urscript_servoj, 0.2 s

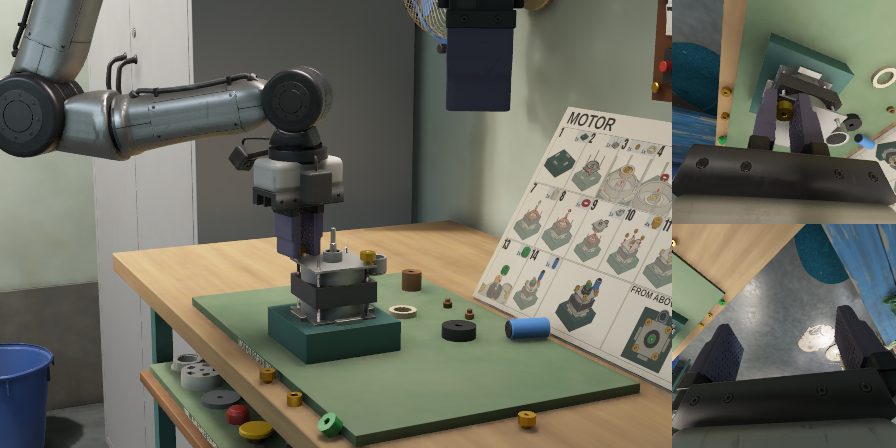R joints 52 61 -60 122 73 -95 55, 419 -300 361, 0 0 -100, 0 -100 0, 94. L joints -26 1 -5 126 -1 -100 136, 229 207 129, 0 0 -100, 76 65 0, 17. Torso joints 590. Base. Camera 400 -1014 418, -10 97 -21, 99 10 0
servoj([0.9029, 1.0704, -1.0512, 2.1292, 1.2692, -1.6585, 0.9641]) # right
rq_move(0) # right
servoj([-0.4514, 0.0157, -0.0954, 2.1921, -0.0240, -1.7428, 2.3735]) # left
rq_move(209) # left
set_torso([0.590])
set_base([0.000, 0.000, 0.0000])

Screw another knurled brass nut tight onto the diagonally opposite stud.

servoj([0.9036, 1.0699, -1.0509, 2.1282, 1.2694, -1.6589, 0.9635]) # right
servoj([-0.4299, 0.1619, -0.1972, 2.1923, 0.0650, -1.7321, 2.1589]) # left
rq_move(231) # left
